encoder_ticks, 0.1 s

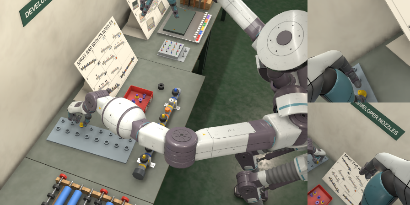R joints 147 47 -62 105 83 -108 54, 682 -195 500, 0 0 -100, 100 0 0, 119, tips 21 -14 152, 30 130 154, 6 130 155. L joints 131 26 -105 67 78 -47 35, 1013 88 45, 1 0 -100, -97 25 -1, 9, tips 22 -37 153, 24 -79 155, 9 -54 93. Torso joints 269. Base. Camera 605 1161 1398, 4 -68 -73, -99 -10 4
3721,2580,1339,3243,2989,823,2667,119,21,-14,152,30,130,154,6,130,155,3537,2341,858,2807,2933,1512,2446,9,22,-37,153,24,-79,155,9,-54,93,269,0,0,2048

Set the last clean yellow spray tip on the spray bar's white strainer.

3721,2580,1339,3243,2989,823,2667,119,21,-14,152,30,130,154,6,130,155,3533,2342,857,2809,2926,1517,2452,9,22,-37,153,24,-79,155,9,-54,93,269,0,0,2048
